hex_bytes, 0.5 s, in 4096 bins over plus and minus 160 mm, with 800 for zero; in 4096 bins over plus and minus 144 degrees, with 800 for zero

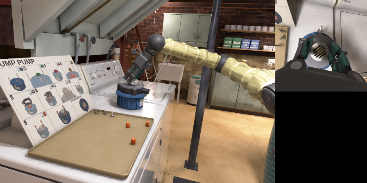R -20 178 1029, -48 83 27, 48 0 88, 56. Camera 342, 2 24 97, 100 -7 0

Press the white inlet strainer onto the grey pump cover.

7DE7FF865800800800947
